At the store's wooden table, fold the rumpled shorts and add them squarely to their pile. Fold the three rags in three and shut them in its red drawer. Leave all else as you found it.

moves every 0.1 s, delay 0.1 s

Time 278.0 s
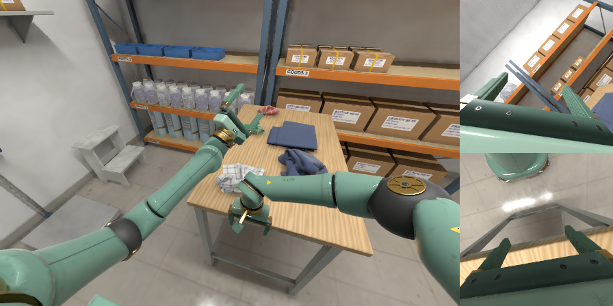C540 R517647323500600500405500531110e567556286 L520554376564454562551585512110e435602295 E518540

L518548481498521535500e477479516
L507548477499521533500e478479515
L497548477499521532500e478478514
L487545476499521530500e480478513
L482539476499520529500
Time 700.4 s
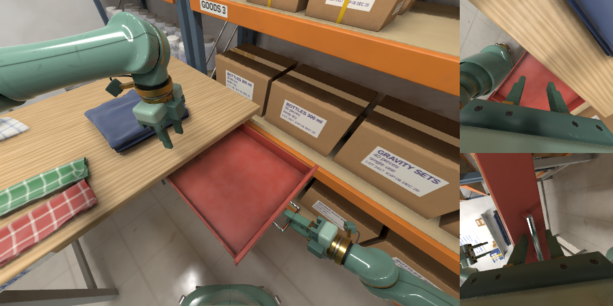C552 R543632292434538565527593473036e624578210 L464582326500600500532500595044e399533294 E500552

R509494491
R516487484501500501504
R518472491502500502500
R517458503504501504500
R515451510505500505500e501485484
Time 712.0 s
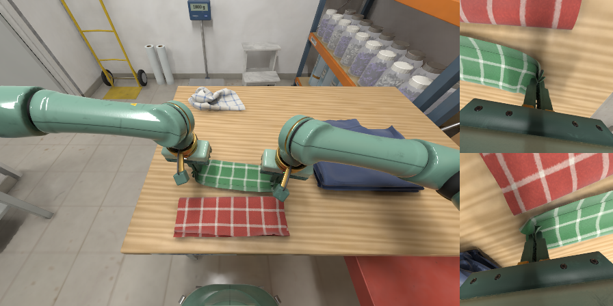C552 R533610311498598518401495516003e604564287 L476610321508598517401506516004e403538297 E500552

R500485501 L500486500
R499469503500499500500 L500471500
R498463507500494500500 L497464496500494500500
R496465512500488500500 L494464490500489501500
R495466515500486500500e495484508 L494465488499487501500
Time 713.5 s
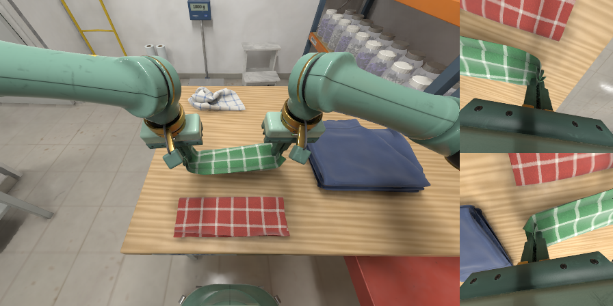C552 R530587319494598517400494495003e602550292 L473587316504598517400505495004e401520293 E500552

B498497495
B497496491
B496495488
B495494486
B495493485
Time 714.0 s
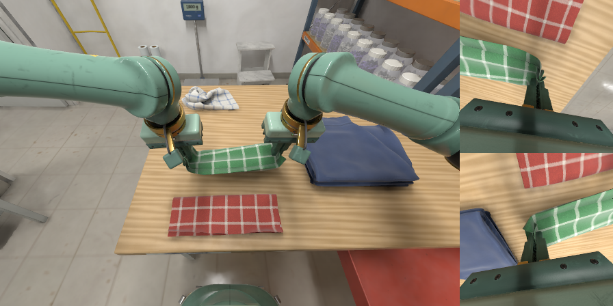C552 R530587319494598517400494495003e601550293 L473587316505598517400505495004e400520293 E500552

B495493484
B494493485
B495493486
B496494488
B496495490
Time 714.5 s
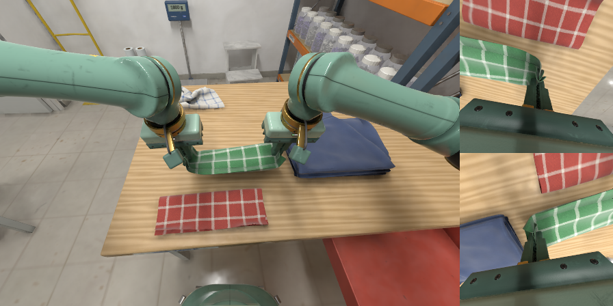C552 R530587319493598517400494495003e602550292 L473587316504598517400505495004e400520293 E500552

B497497493
hold
hold
B500499499
hold
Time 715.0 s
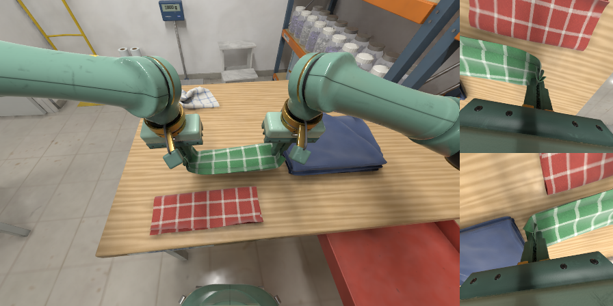C552 R530587319494598517400494495003e602550292 L473588316505598517400505495004e401520293 E500552

B500499498
B499499497
B499499497
B499498497
B498498496
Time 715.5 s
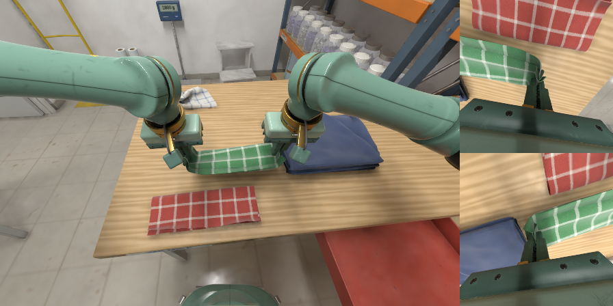C552 R530587319494598517400494495003e602550293 L473587316504598517400505495004e400520293 E500552

B498498495
B498498495
B498497495
B498497494
B498497493
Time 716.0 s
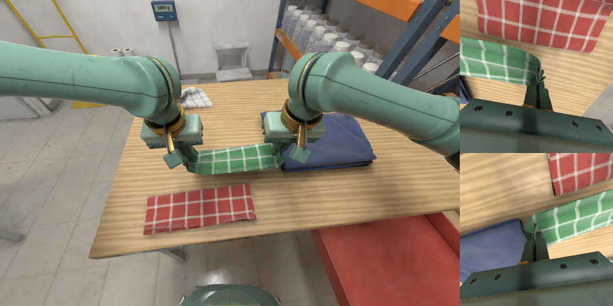C552 R530587319494598517400494495003e602550292 L473587316504598517400505495004e401520293 E500552

B498497493
B497497493
B497496492
B497496492
B497496492
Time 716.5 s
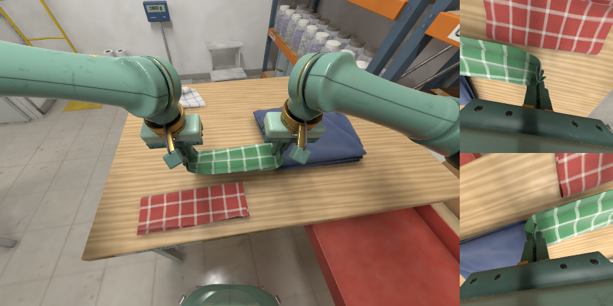C552 R530587319494598517400494495003e601550293 L473587316505598517400505495004e400520293 E500552

B497496492
B497496492
B497496491
B497496491
B497496491
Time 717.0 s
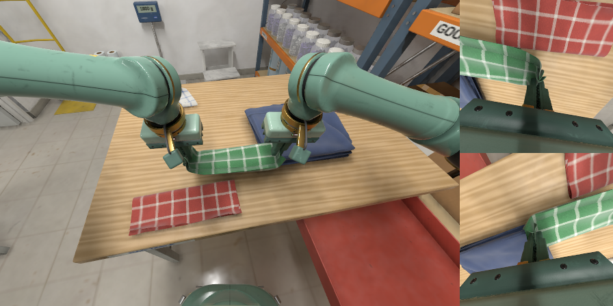C552 R530587319494598517400494495003e602550292 L473587316504598517400505495004e401520293 E500552

B497496491
B497496491
B497496491
B497496492
B497496492
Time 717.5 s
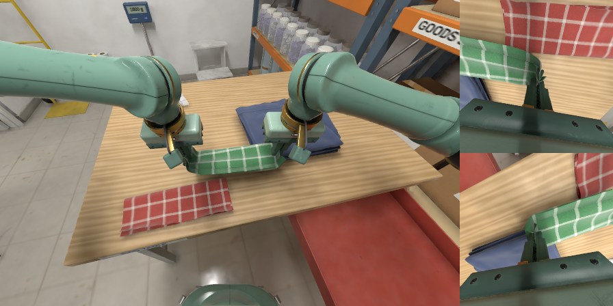C552 R530587319494598517400494495003e601550293 L473587316504598517400505495004e400520293 E500552

B497496492
B497496492
B497496492
B498497492
B498497493
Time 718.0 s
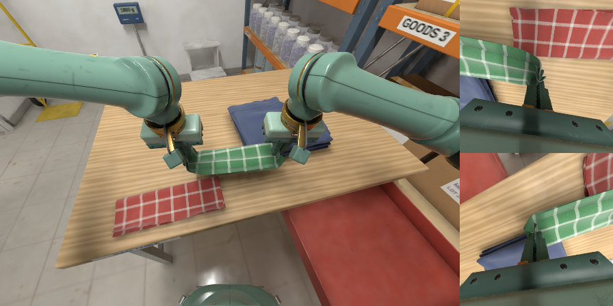C552 R530587319494598517400494495003e601550293 L473587316504598517400505495004e400520293 E500552

B498497493
B498497494
B498497494
B498497494
B498498495
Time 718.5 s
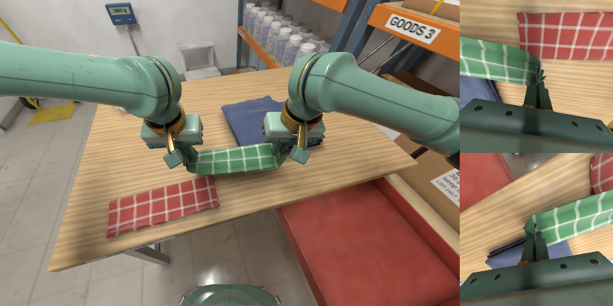C552 R530587319494598517400494495003e602550292 L473587316504598517400505495004e401520293 E500552

B498498496
B498498496
B499498497
B499499497
hold
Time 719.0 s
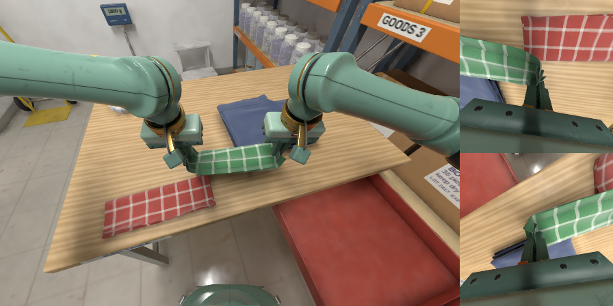C552 R530587319493598517400494494003e602550292 L473587316504598517400505495004e401520293 E500552

B500499498
hold
hold
B497497494
B493492482
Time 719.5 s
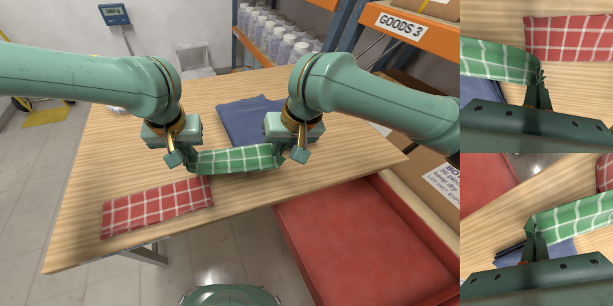C552 R530587319494598517400494494003e602550292 L473588316504598517400505495004e401520293 E500552

B488485468
R503499499 L503499498501500501500 B483479454
L502499498 B479475443
B476471436
B474469431
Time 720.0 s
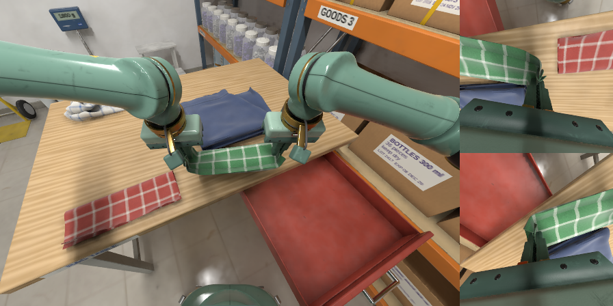C552 R530587319494598517400494495003e598550296 L473588316504598518400505495004e397520292 E500552

B474469429
B474469431
B476471437
B480475446
B484481457
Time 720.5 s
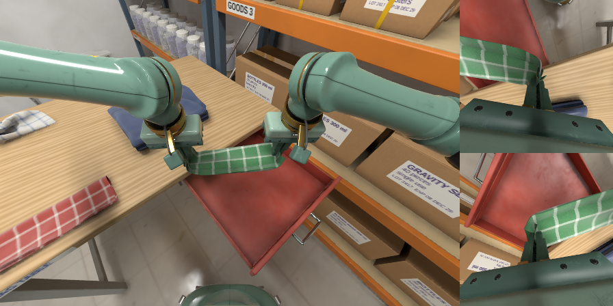C552 R530587319493598517400494494003e598550296 L473587316504598518400505495004e397520292 E500552

B489487470
B495493485
hold
L498500501
hold
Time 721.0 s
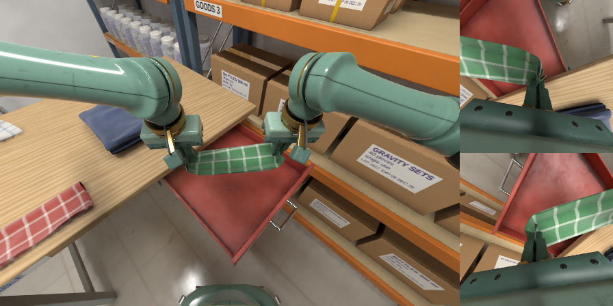C552 R530587319493598517400494494003e602550292 L473588316504598518400505495004e401520293 E500552

hold
hold
hold
R495502515500493500500 L499502500500493500500
R490504530500485500500 L498504500500485500500
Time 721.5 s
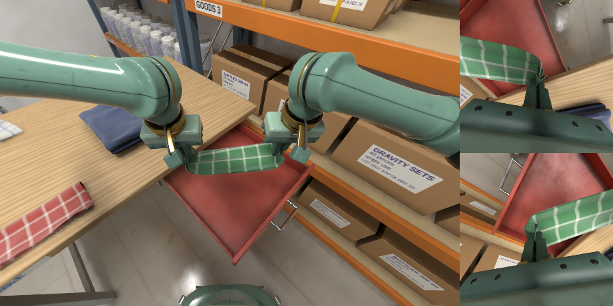C552 R530587320493598517400494493003e602550292 L473588316504598518400505493004e401520293 E500552

R488506535500482500500 L498505501500482500500
R489505535501482500500 L498505501500482500500
R489505534502482500500e476516507 L497505500500482500500
R488506534502483500500 L498506500500483500500
R489512531503484501500 L502510500501484501500
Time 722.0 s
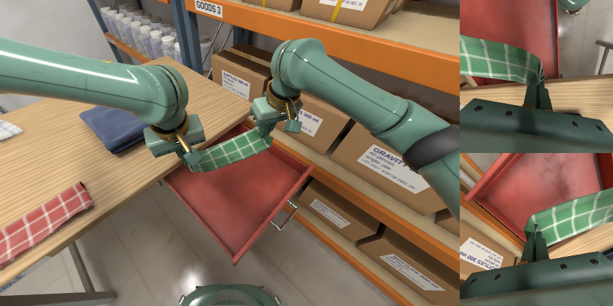C552 R524591339488598513408494461003e591557296 L472591316498598518408505460004e404518294 E500552

R490516527504484502500 L506515500503484502500
R490518524504484502500 L508518500503485502500
R490518524504485502500 L508518500503485502500
R489519524504485502500 L508518499503485502500
R490517522504486503500 L508517499503486502500
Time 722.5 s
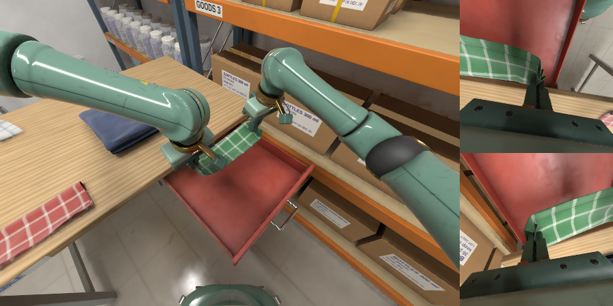C552 R518601355481597513426494433003e577567298 L476601317487597521426505433004e417518300 E500552

R494510514504491502500 L504510500502491501500
L501502499
hold
R500500499 L500499499
hold
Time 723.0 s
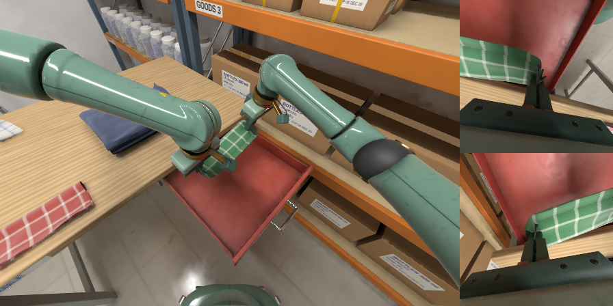C552 R516604358478596514431495427003e574568298 L477604317485597521431505428004e420519301 E500552

hold
hold
R501499500 L501500499
R501499500
hold
hold
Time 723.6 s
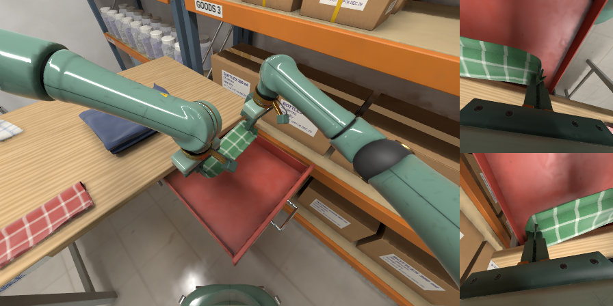C552 R516604358478596514431495427003e574568297 L477604317485597521431505428004e420519301 E500552

R498515501501500501500 L497515502501500501500
R497531504502501502500 L494531505502500503500
R496537505502501503500 L494537506503501503500
R496534505503501503500 L494535506503501502500
R494530505503501502500 L493530506502501502500
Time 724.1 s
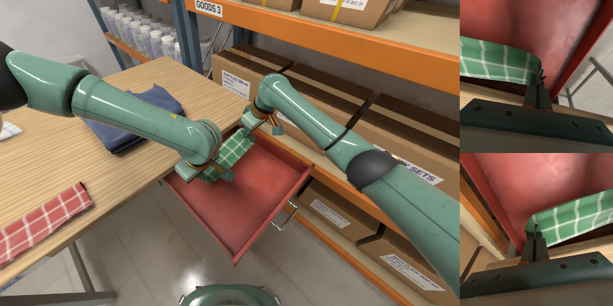C552 R515617360475595516431494428003e573574295 L475617319482595524430505428004e422526303 E500552

R492526507503501501500 L491526507502500502500
R491523508502500501500 L490524507502500501500
R491523508502500502500 L491524507502500501500
R490521509 L490522509
R489518509 L489519509
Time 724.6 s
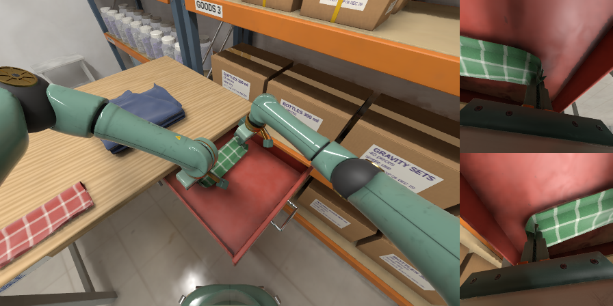C552 R510631364472594519430494429003e566578293 L470631323479594527430505429004e422537304 E500552

R493510506 L492511505
hold
hold
hold
R500500500 L500500500
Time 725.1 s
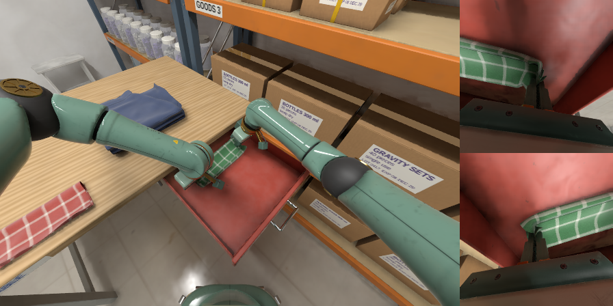C552 R508635367472594520430495429003e561578294 L468635326479594528430505429004e421541303 E500552

R500500500500500500514 L500500500500500500514
R500499500500500500506 L500500499500501501506
L500499499499503501500
R500498500500500500511 L500498499499504501509
R501498500 L499499499499503501500
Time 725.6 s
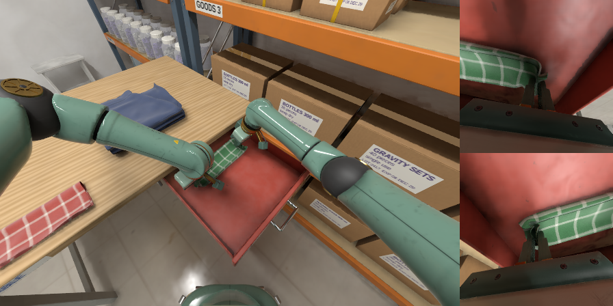C552 R508635367472594520430495429008e561578294 L468635325479594527428504431009e421541303 E500552

R504499503 L497500496499504501500e493505498
R507500506 L494500493499504501500e488507496
R507500507 L492499492499505501500e488506496
R507499507 L492500492499505502500e489505496
R507500507 L492500492499505502500e491504497
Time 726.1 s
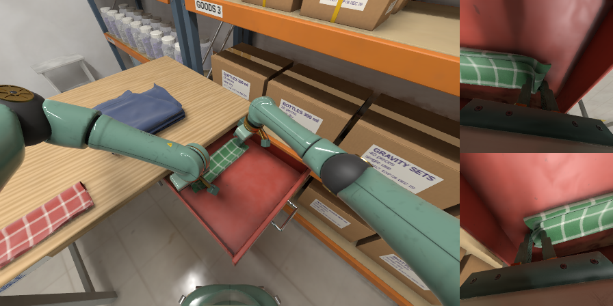C552 R511635369472594520430494429018e560576295 L465635323479594527422501437019e417543302 E500552

R507500507 L493500493499505501500
R505501505 L495501494500503501500
R504498503501500500505 L498499495500503501506
R507486497500500499500 L503486493498507501500
R510473492499500499507 L508473492496510502506
